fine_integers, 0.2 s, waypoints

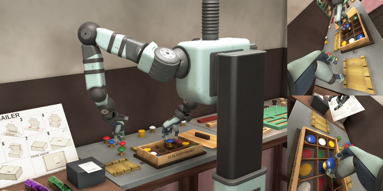R 315 -5 855, -1 0 -100, 70 71 -1, 19, tips 13 17 104, 13 60 105, 6 37 57, -8 35 51. L 323 262 911, 0 1 -100, -61 79 1, 23, tips 12 -15 104, 12 -64 105, 5 -36 62, -8 -34 55. Base. Camera -992 1035 1451, 80 -55 -22, -57 -82 -3
31545,-498,85546,-11953,-28981,87,1888,1282,1693,10409,1300,6020,10504,558,3661,5681,-814,3462,5077,32286,26214,91134,10164,-29723,-169,2298,1249,-1465,10425,1224,-6409,10531,527,-3638,6208,-800,-3376,5518,0,0,0

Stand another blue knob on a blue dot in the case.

31507,-589,83897,-11931,-28990,94,390,1325,2161,10327,1347,5570,10432,556,3660,5700,-812,3415,5111,32303,26187,91132,10165,-29725,-179,2273,1245,-1431,10425,1219,-6388,10532,526,-3655,6185,-799,-3376,5529,-8,5,2
